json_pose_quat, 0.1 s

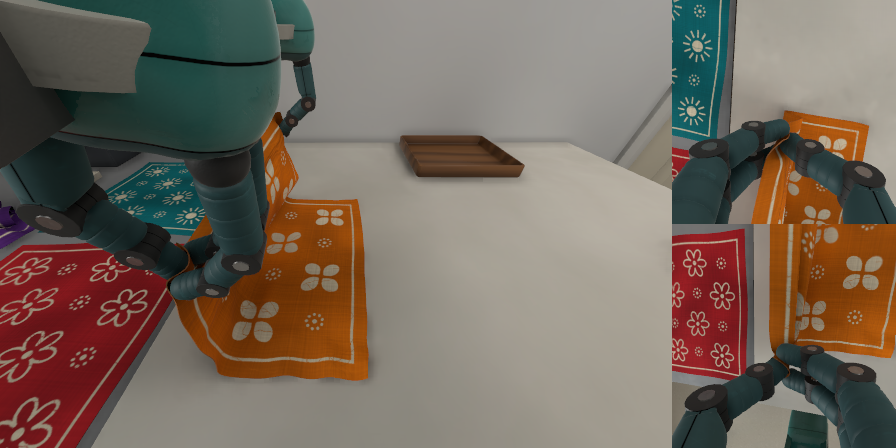R 291 90 932, 16 26 -95, 8 -96 -25, 0, tips 0 -4 144, 12 2 145, -12 5 145. L 560 82 933, 18 10 -98, 5 -99 -9, 0, tips 0 5 144, 12 -4 145, -12 -5 146. Base. Head 0 38. Camera 194 1 1036, 79 0 -61, 0 -100 0
{"right": {"position": [0.291, 0.090, 0.932], "rotation": [0.131, -0.987, -0.029, -0.087], "gripper": 0.000, "thumb": [0.000, -0.004, 0.144], "index": [0.012, 0.002, 0.145], "middle": [-0.012, 0.005, 0.145]}, "left": {"position": [0.560, 0.082, 0.933], "rotation": [0.049, -0.994, -0.023, -0.094], "gripper": 0.000, "thumb": [0.000, 0.005, 0.144], "index": [0.012, -0.004, 0.145], "middle": [-0.012, -0.005, 0.146]}, "base": [0.000, 0.000, 0.000], "head": [0.002, 0.662]}

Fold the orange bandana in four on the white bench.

{"right": {"position": [0.292, 0.107, 0.931], "rotation": [0.122, -0.988, -0.030, -0.087], "thumb": [0.000, 0.005, 0.139], "index": [0.012, -0.004, 0.141], "middle": [-0.012, -0.003, 0.141]}, "left": {"position": [0.560, 0.099, 0.932], "rotation": [0.032, -0.996, -0.024, -0.085], "thumb": [0.000, -0.004, 0.139], "index": [0.012, 0.003, 0.142], "middle": [-0.012, 0.003, 0.142]}}
